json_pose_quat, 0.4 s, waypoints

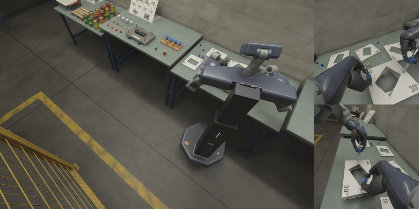R 399 -100 975, -28 32 -91, 75 66 0, 3, tips 16 34 124, 16 59 126, 7 45 62, -10 43 56, -22 42 51. L 453 63 976, -14 -40 -91, -95 32 0, 3, tips 15 -33 124, 16 -58 125, 7 -45 63, -11 -43 56, -22 -41 51. Base. Camera -808 287 2105, 51 18 -84, 34 -94 0
{"right": {"position": [0.399, -0.100, 0.975], "rotation": [0.199, -0.402, -0.889, -0.087], "gripper": 0.003, "thumb": [0.016, 0.034, 0.124], "index": [0.016, 0.059, 0.126], "middle": [0.007, 0.045, 0.062], "ring": [-0.010, 0.043, 0.056], "little": [-0.022, 0.042, 0.051]}, "left": {"position": [0.453, 0.063, 0.976], "rotation": [0.176, 0.567, -0.794, 0.127], "gripper": 0.003, "thumb": [0.015, -0.033, 0.124], "index": [0.016, -0.058, 0.125], "middle": [0.007, -0.045, 0.063], "ring": [-0.011, -0.043, 0.056], "little": [-0.022, -0.041, 0.051]}, "base": [0.000, 0.000, 0.000]}

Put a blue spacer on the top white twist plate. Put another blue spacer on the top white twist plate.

{"right": {"position": [0.399, -0.100, 0.909], "rotation": [0.195, -0.406, -0.888, -0.089], "gripper": 0.000, "thumb": [0.019, 0.063, 0.111], "index": [0.022, 0.028, 0.111]}, "left": {"position": [0.453, 0.064, 0.910], "rotation": [0.175, 0.568, -0.794, 0.127], "gripper": 0.000, "thumb": [0.018, -0.062, 0.111], "index": [0.022, -0.029, 0.110], "little": [-0.021, -0.042, 0.051]}}
